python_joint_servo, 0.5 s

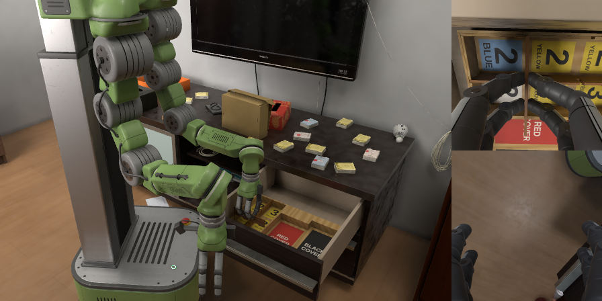R joints 42 -23 43 92 122 146 -11, 318 -415 544, 0 0 -100, 0 100 0, 126, tips 18 -74 147, 18 74 147, -18 74 147, -18 -74 147. L joints -30 -1 13 76 146 108 54, 401 9 399, -1 0 -100, 53 85 0, 0, tips 18 6 146, 18 -7 146, -18 -7 145, -18 6 146. Torso joints 432. Base. Camera 405 -1143 1271, -7 88 -47, 100 8 0
right.servo_j([0.741, -0.402, 0.749, 1.601, 2.124, 2.543, -0.188])
right.gripper.move(0.126)
right.move_thumb(0.018, -0.074, 0.147)
right.move_index(0.018, 0.074, 0.147)
right.move_middle(-0.018, 0.074, 0.147)
right.move_ring(-0.018, -0.074, 0.147)
left.servo_j([-0.528, -0.018, 0.233, 1.335, 2.544, 1.883, 0.938])
left.gripper.move(0.000)
left.move_thumb(0.018, 0.006, 0.146)
left.move_index(0.018, -0.007, 0.146)
left.move_middle(-0.018, -0.007, 0.145)
left.move_ring(-0.018, 0.006, 0.146)
torso.move(0.432)
base.move(0.000, 0.000, 0.000)

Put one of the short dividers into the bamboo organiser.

left.servo_j([-0.530, -0.009, 0.225, 1.321, 2.552, 1.868, 0.941])
left.move_thumb(0.018, -0.015, 0.134)
left.move_index(0.018, 0.025, 0.125)
left.move_middle(-0.018, 0.025, 0.125)
left.move_ring(-0.018, -0.024, 0.127)
